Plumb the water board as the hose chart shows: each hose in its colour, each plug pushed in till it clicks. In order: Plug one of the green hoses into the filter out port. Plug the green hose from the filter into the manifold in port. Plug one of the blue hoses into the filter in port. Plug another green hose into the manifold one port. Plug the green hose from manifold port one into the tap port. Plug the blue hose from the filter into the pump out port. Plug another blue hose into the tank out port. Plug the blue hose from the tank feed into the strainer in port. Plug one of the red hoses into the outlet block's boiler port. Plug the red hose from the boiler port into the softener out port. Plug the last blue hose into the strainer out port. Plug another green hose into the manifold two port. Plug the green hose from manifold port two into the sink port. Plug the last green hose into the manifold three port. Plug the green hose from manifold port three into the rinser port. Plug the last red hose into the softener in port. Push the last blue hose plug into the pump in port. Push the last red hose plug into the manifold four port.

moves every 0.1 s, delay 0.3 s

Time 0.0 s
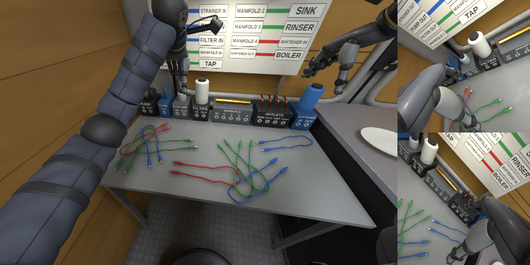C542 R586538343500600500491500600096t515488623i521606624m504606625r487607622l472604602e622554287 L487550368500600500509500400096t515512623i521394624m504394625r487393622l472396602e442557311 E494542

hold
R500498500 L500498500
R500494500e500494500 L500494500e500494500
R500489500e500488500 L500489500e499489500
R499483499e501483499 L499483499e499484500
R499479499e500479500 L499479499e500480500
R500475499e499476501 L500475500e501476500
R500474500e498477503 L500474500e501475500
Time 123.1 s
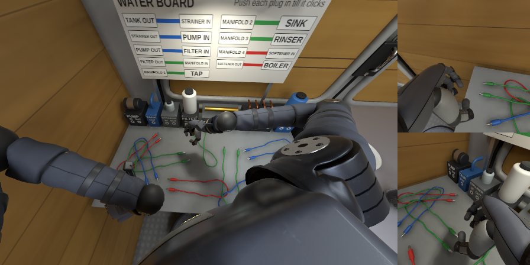C555 R486635333459587471442500582014t517526607i517567607m506544574r490540566l478539560e599579321 L432637274474587543585500552014t518474606i517433607m506456575r490460566l479461560e406552276 E468554

R457519481500469500500
R457519481500469500500
R457518481500470501500
R457518479500470501500
R457518479501470500500
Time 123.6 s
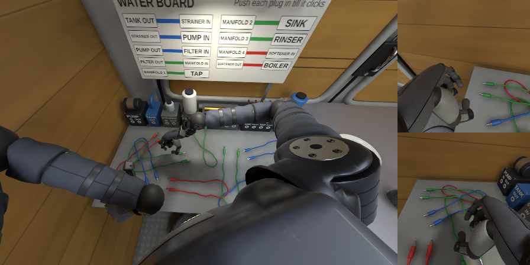C555 R460647320485586452405501531014t517526607i517567607m506544574r490540566l478539560e565589336 L432637274474587543585500552014t518474606i517433607m506456575r490460566l479461560e406552276 E468554

R458518480501471500500
R461516482501473501500
R468514484501478501500
R477511488501484500500
R488506494501491500500
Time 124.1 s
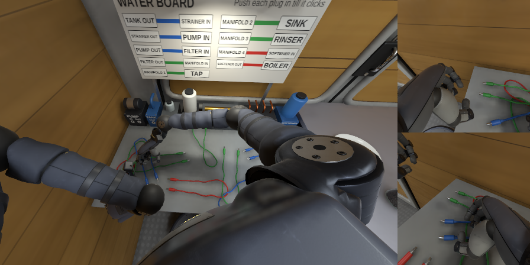C555 R440656310511586450402500479014t517526607i517567607m506544574r490540566l478539560e534597333 L432637274474587543585500552014t518474606i517433607m506456575r490460566l479461560e406552276 E468554

hold
hold
hold
R503509494500501500500
R506518487
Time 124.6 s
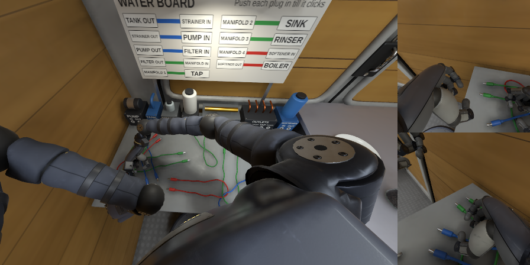C555 R429661305523587455411500455014t517526607i517567607m506544574r490540566l478539560e513598325 L432637274474587543585500552014t518474606i517433607m506456575r490460566l479461560e406552276 E468554

R509523484500502500500e509511496
R509525485e508511495
R506523490
R503520495500501500500
R500517499
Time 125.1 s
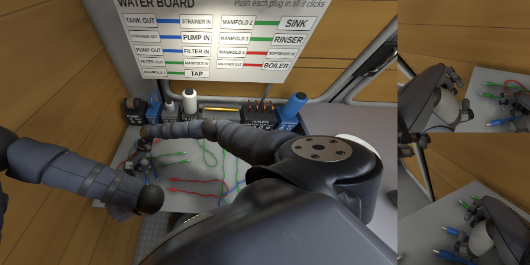C555 R432667301522587455410500456014t517526607i517567607m506544574r490540566l478539560e516602324 L432637274474587543585499552014t518474606i517433607m506456575r490460566l479461560e406552276 E468554

R500515500
R500508500
hold
hold
Rt500504499i500496500
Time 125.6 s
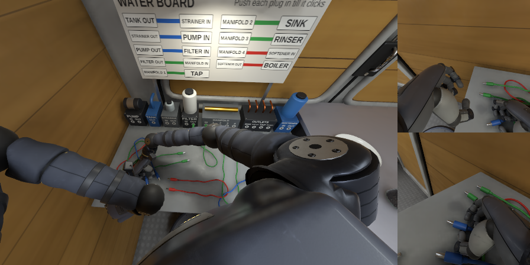C555 R433678298521587455409500458014t517526607i517567607m506544574r490540566l479539560e515606319 L432637274474587543585500552014t518474606i517433607m506456575r490460566l479461560e406552276 E468554

R501502499t500505499i500495500
Rt501505500
Ri501495500
Ri500495500
Rt500501500i501495500
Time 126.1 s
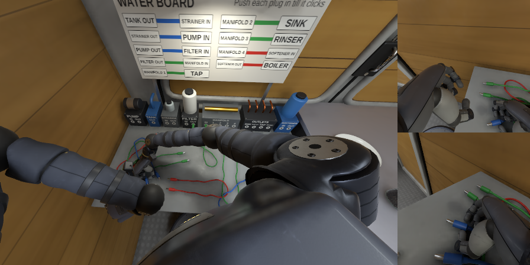C555 R433678298521587455409500458008t517530606i518564608m506543574r490540566l479539560e515606320 L432637274474587543585500552014t518474606i517433607m506456575r490460566l479461560e406552276 E468554

Rt500499500i500499500
Rt500503498i501496498m500500499r500500499l500500499
Rt500508496i501492496m500500497r500500497l501500497
Rt501510495i502490495
Rm500500497r500500497l501501497
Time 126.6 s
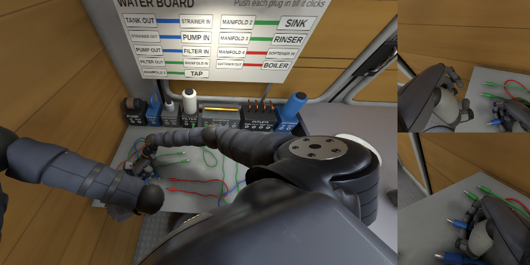C555 R433678298520587455409500458005t518531607i518559608m506543574r490540566l479539560e515606320 L432637274474587543585500552014t518474606i517433607m506456575r490460566l479461560e406552276 E468554

Rt501509496m500500497r500500497
Rm500500497l500500498
Rm500500497r500500497l500500498
Rt501509496i501490495m500500497l500500498
Rm500500497r500500497l500501498
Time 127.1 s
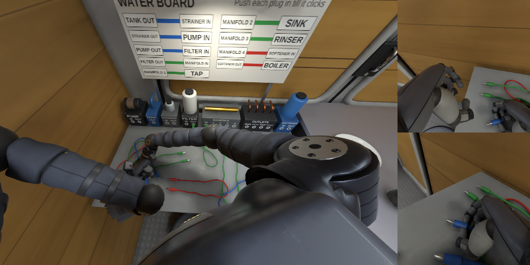C555 R433678298521587455410500457002t518534606i519558608m506544569r490540561l479540556e515606319 L432637274474587543585500552014t518474606i517433607m506456575r490460566l479461560e406552276 E468554

hold
Rm500501497r499501498l500501498
hold
R501498500t501511495i502488494
R501486501t501513494i502487493r500501499l500501499
